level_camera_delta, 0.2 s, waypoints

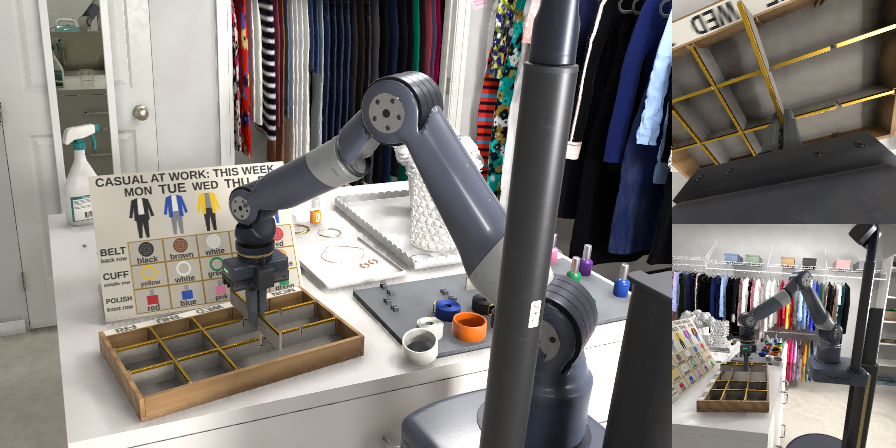R -129 609 1152, 0 100 0, 85 0 52, 3. Base. Camera 1592, 1 34 94, 100 -3 0

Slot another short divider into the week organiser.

R500511499500500500497 B500499500
